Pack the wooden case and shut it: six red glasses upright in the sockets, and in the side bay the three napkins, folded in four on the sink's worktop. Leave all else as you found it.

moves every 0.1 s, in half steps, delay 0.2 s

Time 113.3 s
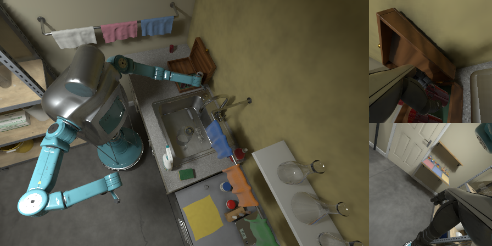C565 R432772259500600500402500479096t515488623i521606624m504606625e392710246 L576803479495597525462521410034t516480624i521430626m504431625e496763456

hold
L500500500
hold
Lt502488498i499509498m501504499
Lt501496500i500503500m500501500
Lt500501500i500499500m500499500
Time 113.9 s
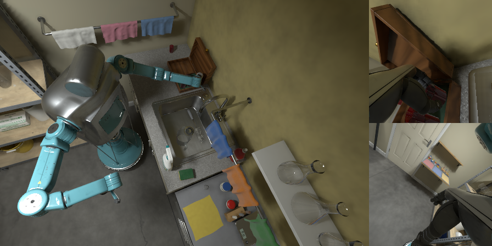C565 R432772259500600500402500479096t515488623i521606624m504606625e392710246 L576804479495597525462521410034t516480624i521430626m504431625e496764455

Lt499501500i500499500m500498500
Lt499501500i500498500m500498500
Lt500502500i500498500m500497500
Lt500505500i500493500m500493500
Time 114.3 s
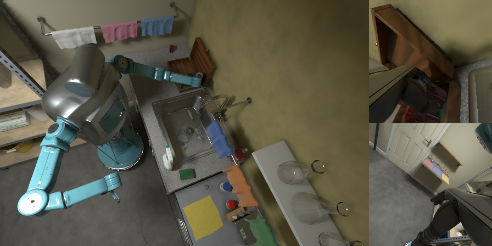C565 R432772259500600500402500479096t515488623i521606624m504606625e392710246 L576804479495597525462521410038t516482625i521429626m504430625e496764455

Lt500507500i500490500m500490500
Lt500505500i500492500
Lt500502500
hold
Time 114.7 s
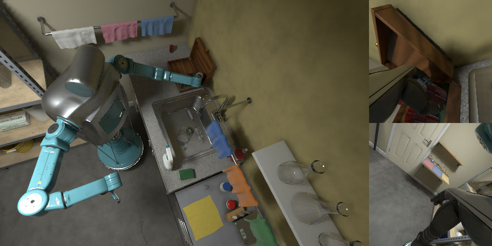C565 R432772259500600500402500479096t515488623i521606624m504606625e392710246 L576804479495597525462521410048t516486625i521423626m504423625e496764455

hold
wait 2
L499484498
L496466500
L486448512500498500500e494492531
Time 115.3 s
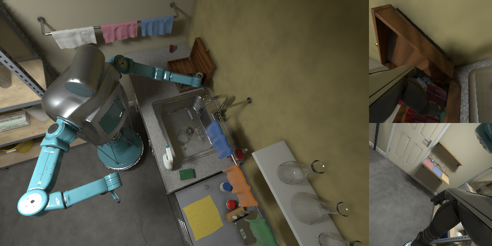C565 R432772259500600500402500479096t515488623i521606624m504606625e392710246 L576803479495597525462521410055t516488625i521418626m504419625e496763455

L472444527500496500500t500502500i500498500m500498500e486492544
L455454550498492501500
L442470569498488501500m500498500
L438482578500488500500t500502500m500498500
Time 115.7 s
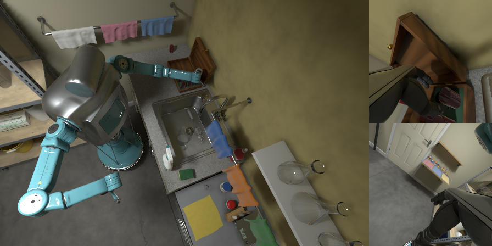C565 R432772259500600500402500479096t515488623i521606624m504606625e392711246 L572794483495597525463521409056t516489625i521418626m504418625e494762461

L440490581501488502500
L442498585501488502500
L445506586501490502500
L447510586501490502500
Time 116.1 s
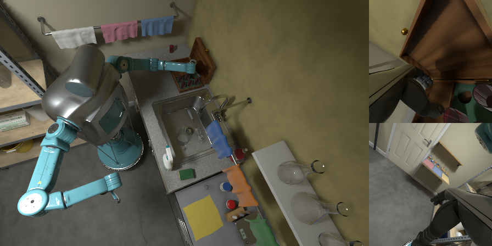C565 R432772259500600500402500479096t515488623i521606624m504606625e392711246 L559790499493597524471521407060t515491625i521417626m504416625e485763474

L447510586504490503500
L446510587504488503500e456488540
L446510587503488501500
L446508587501490502500
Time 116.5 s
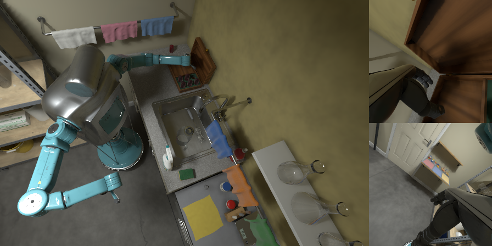C565 R432772259500600500402500479096t515488623i521606624m504606625e392711246 L547792518490596525478522405060t515491625i521417626m504416625e475762483

L447510586503490501500
L447510586504490503500
L451510580504490503500
L469504551
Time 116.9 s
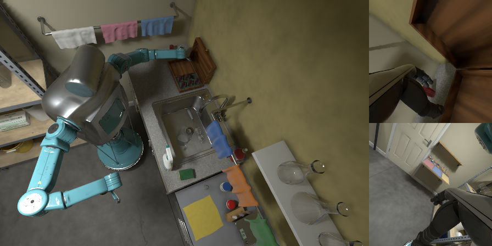C565 R432772259500600500402500479096t515488623i521606624m504606625e392711246 L536794536488596525485523404060t515491625i521417626m504416625e466760490

hold
L498500501
hold
L497502506
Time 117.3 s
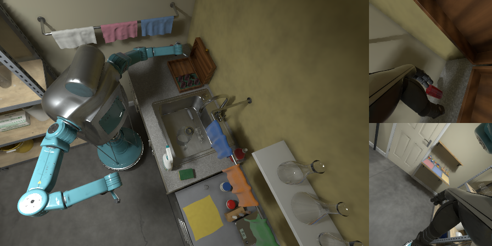C565 R432772259500600500402500479096t515488623i521606624m504606625e392711246 L530795545486596525488524404060t515491625i521417626m504416625e463759492

L485504538500498500500
L468508570
L461514583500498500500
L466520578i500499500
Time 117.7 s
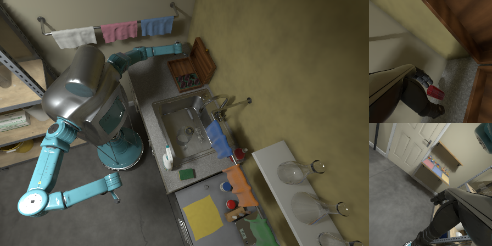C565 R432772259500600500402500479096t515488623i521606624m504606625e392711246 L528795550485596525489524403060t515491625i521417626m504416625e462759492

L476532559t500499500
L485542536i500500499m500501500
L494540517t500496500i500502500m500502500
L498532508t500499500i500501500m500501500
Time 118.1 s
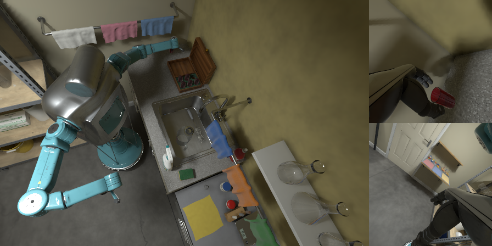C565 R432772259500600500402500479096t515488623i521606624m504606625e392711246 L522801565485596525490523403060t515491625i521416626m504416625e461757494

L499518503502500499500
hold
hold
hold
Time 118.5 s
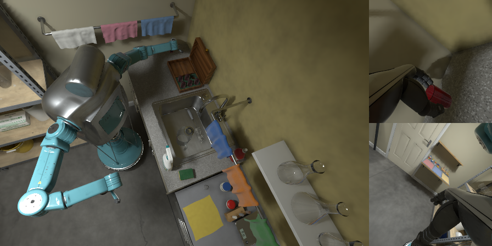C565 R432772259500600500402500479096t515488623i521606624m504606625e392711246 L521806567485596525490524403057t516489625i521417626m504417625e463758493

Lt500496500i500504500m500505500
hold
Li500504500m500505500
Lt499496500i500505500m500505500
Lt499496500i500505500m500505500
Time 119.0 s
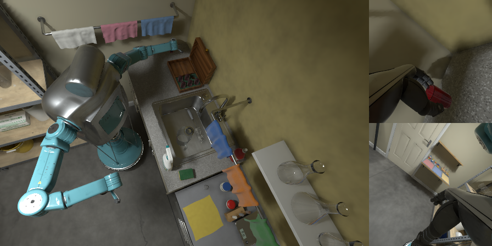C565 R432772259500600500402500479096t515488623i521606624m504606625e392711246 L521806567486596526490524404051t516486625i521420626m504421625e463758493

Lt500496500i500506500m500505500
Lt500496500i500506500m500505500
Lt500496500i500507500m500505500
Lt500495500i500507500m500505500
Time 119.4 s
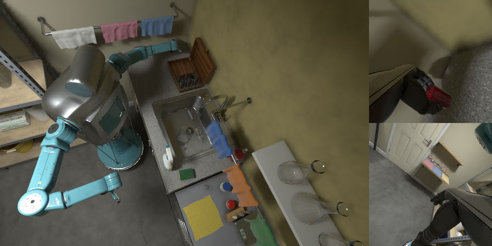C565 R432772259500600500402500479096t515488623i521606624m504606625e392711246 L521806566485596526490524404041t515482625i521426626m504426625e462758493

Lt500500499i500501500m500503500
Lt501493498i500505498m500501499
Lt501487497i500508497m501503498
Lt501481497i499511497m501504498
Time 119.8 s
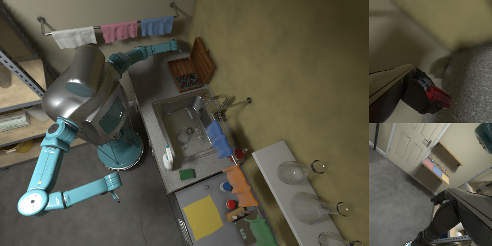C565 R432772259500600500402500479096t515488623i521606624m504606625e392711246 L521806567486596526490524404038t515482625i521429626m504430626e463758493

Lt501483497
Lm500504499
Li500511498
hold
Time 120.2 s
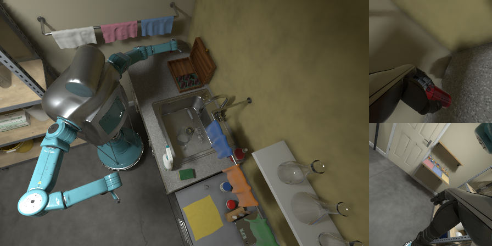C565 R432772259500600500402500479096t515488623i521606624m504606625e392711246 L521806566485596526490524404035t515480624i521430625m504430625e463758493

hold
L504486491
L507472480e490492508
L513460465
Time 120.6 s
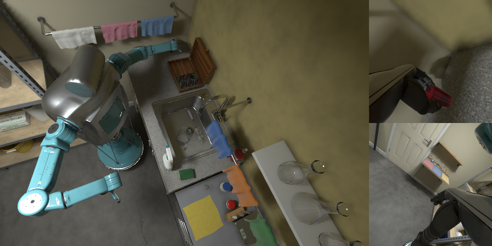C565 R432772259500600500402500479096t515488623i521606624m504606625e392711246 L521806566485596526490524404035t515480624i522430626m504430625e463758493

L520454450
L530452435500502500500
L537452427498506501500
L544458423498508501500
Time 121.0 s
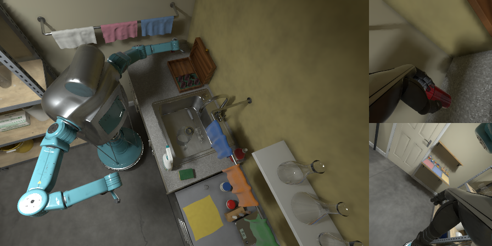C565 R432772259500600500402500479096t515488623i521606624m504606625e392710246 L525797558486596526489525404035t515480624i522430626m504430625e461757494

L550466422500510500500
L556478423500512500500
L560488423498512501500e537492489
L563496424498512501500
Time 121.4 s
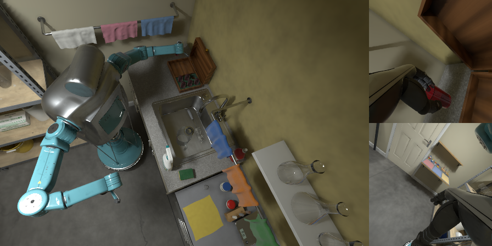C565 R432772259500600500402500479096t515488623i521606624m504606625e392710246 L534789542487595527483525405035t515480624i522430626m504430625e463757493

L564500426500512500500
L564502426500512500500
L564502426498512501500
L563502424497512499500
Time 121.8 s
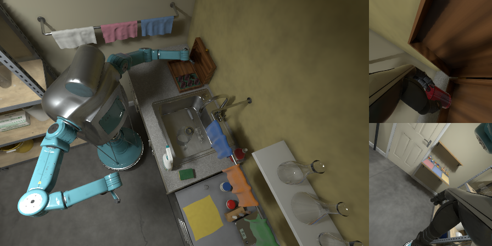C565 R432772259500600500402500479096t515488623i521606624m504606625e392711246 L548789526489595528475525406035t515480624i522430626m504430625e472757489

L563502424499512498500
L557506425500510500500
L550506429500510500500
L541510434499508498500
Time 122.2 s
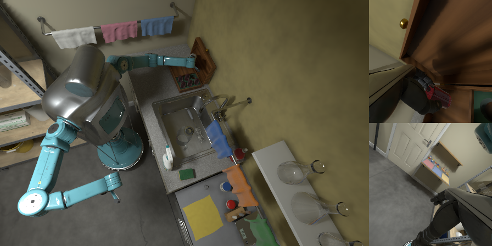C565 R432772259500600500402500479096t515488623i521606624m504606625e392711246 L561789510491595528467524409035t515480624i522430626m504430625e483758480

L532514441499506498500
L522520453
L515524469500502500500
L507524484
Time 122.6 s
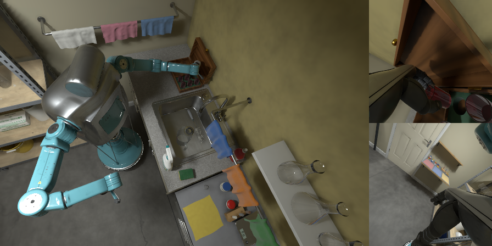C565 R432772259500600500402500479096t515488623i521606624m504606625e392711246 L569792496493596529463524410035t515480624i522430626m504430625e490760470

L502522495
L500512500
hold
L500500500
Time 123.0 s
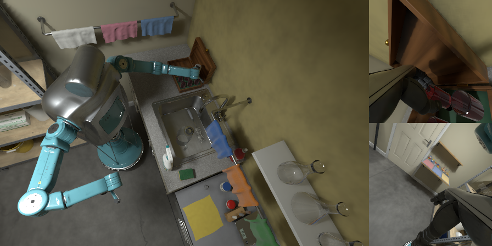C565 R432772259500600500402500479096t515488623i521606624m504606625e392711246 L571797493493596529462524411035t515480624i522430626m504430625e492762466

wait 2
L500504500
L501506497
L501510497t502484497i499511497
L500512500
L500514500
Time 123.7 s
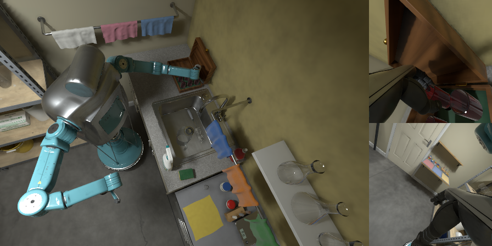C565 R432772259500600500402500479096t515488623i521606624m504606625e392711246 L571798493493596529462524411035t515480624i522430626m504430625e492762466

L500514500
L500514500
L500516500
L500516500
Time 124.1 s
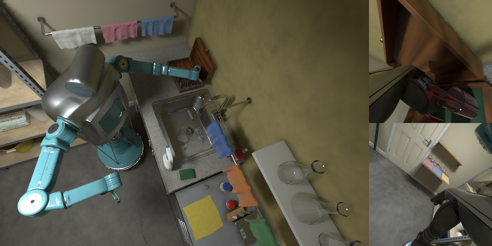C565 R432772259500600500402500479096t515488623i521606624m504606625e392711246 L571800493493596529462524411035t516480624i522431625m504430625e491763465

L500516500
hold
hold
L500500500
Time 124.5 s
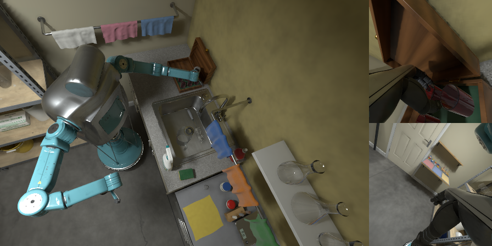C565 R432772259500600500402500479096t515488623i521606624m504606625e392711246 L571804493493596529462524411035t516480624i522431625m504430625e491764464

hold
Lt501488498i499508498m500503499
Lt500496500i500503500m500501500
Lt500501500i500499500m500499500
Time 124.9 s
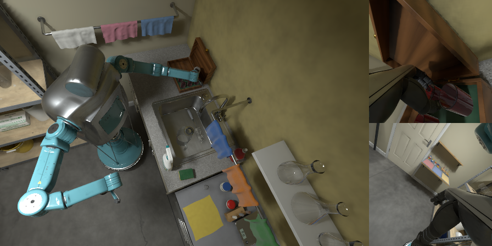C565 R432772259500600500402500479096t515488623i521606624m504606625e392711246 L571804493493596529462524411035t516480624i522431625m504430625e491764464

Lt500501500i500499500m500498500
Lt500502500i500498500m500498500
Lt500502500i500498500m500497500
Lt500505500i500493500m500494500
Lt500506500i500490500m500491500
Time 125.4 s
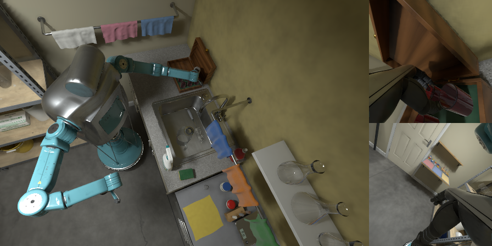C565 R432772259500600500402500479096t515488623i521606624m504606625e392711246 L571804493493596529462524411040t515483625i522428626m504428625e491764464

Lt500504500i500492500
hold
hold
Li499500500
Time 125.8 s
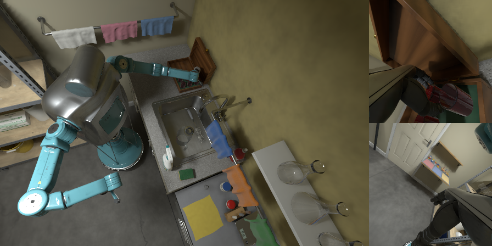C565 R432772259500600500402500479096t515488623i521606624m504606625e392711246 L571804493493596529462524411054t515488625i522419626m504419625e491764464

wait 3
L499484498
L495466498
L479448500503500496500
L462440501508498493500e470498544
L437444505510496490500
